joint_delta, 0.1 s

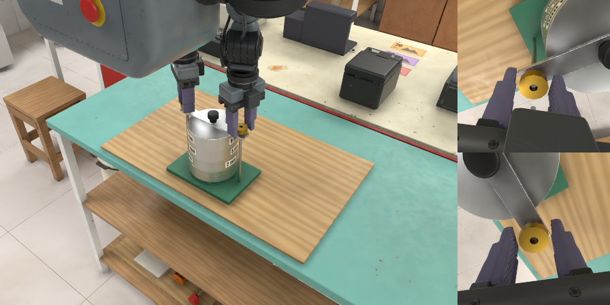R joints 95 8 -130 131 -56 -21 -47, 231 -82 204, 0 0 -100, 95 -30 0, 39. L joints 83 17 -118 131 -71 -25 167, 229 88 205, 0 0 -100, -56 -83 0, 39. Torso joints 646. Base. Camera -421 -533 791, 61 46 -64, 61 -80 1

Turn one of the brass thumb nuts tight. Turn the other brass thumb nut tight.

R500501500500501501497461 L500500500500500500501461 B500500500
